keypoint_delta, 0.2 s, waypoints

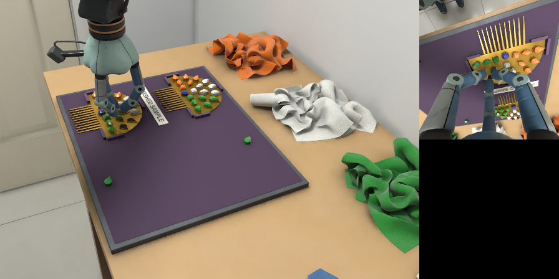R -158 479 677, 0 100 0, 34 0 94, 10, tips 0 -14 146, 11 7 146, -10 7 145. Base. Camera 1335, 2 63 77, 100 -3 0

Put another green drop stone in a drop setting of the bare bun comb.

R502497468497499491503500507t500497501i504502501m495502501
